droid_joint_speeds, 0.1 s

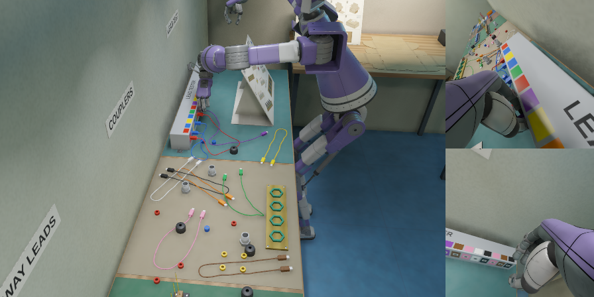R joints 150 67 -96 133 79 -96 82, 428 -239 334, 1 0 -100, 94 -34 1, 23, tips 15 28 124, 24 65 125, 6 66 125, -10 40 66. L joints 113 13 -113 74 77 -100 152, 537 125 52, -2 0 -100, 0 -100 0, 5, tips 20 -36 125, 21 -59 127, 3 -52 122, -10 -40 66. Torso joints 424. Base. Camera 282 1612 966, 9 -79 -60, -99 -10 -1

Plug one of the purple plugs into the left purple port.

[0.00, -0.01, 0.00, 0.00, 0.00, 0.00, 0.01, 0.76, 0.000, 0.000, 0.000, 0.000, 0.000, 0.000, 0.000, 0.000, 0.000, 0.000, 0.000, 0.000, 0.00, 0.04, 0.01, 0.12, 0.00, -0.02, 0.08, 0.83, -0.011, 0.057, -0.001, 0.010, -0.072, 0.000, -0.010, -0.062, 0.010, 0.000, 0.000, 0.000, 0.000, 0.000, 0.000, 0.00]
